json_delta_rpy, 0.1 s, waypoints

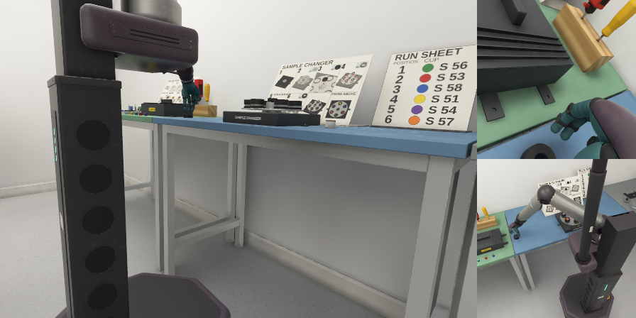R 443 526 865, 0 0 -100, 74 67 0, 63, tips 15 7 124, 23 86 125, 6 86 125, -10 40 66, -21 39 59. Base. Camera -217 -698 861, 62 77 -17, 78 -62 3

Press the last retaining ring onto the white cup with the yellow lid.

{"arm": {"position": {"x": 0.0, "y": 0.0, "z": -24.0}, "rotation": {"roll": 0.0, "pitch": 0.5, "yaw": -0.1}, "thumb": {"thumb_x": 0.1, "thumb_y": 0.1, "thumb_z": 0.0}, "index": {"index_x": 0.9, "index_y": 0.5, "index_z": 0.2}, "middle": {"middle_x": 0.0, "middle_y": 0.1, "middle_z": 0.0}, "ring": {"ring_x": 0.0, "ring_y": -0.2, "ring_z": -0.5}, "little": {"little_x": 0.3, "little_y": 0.0, "little_z": 0.1}}, "base": {"forward": 0.1, "left": -0.4, "turn_left": 0.0}}
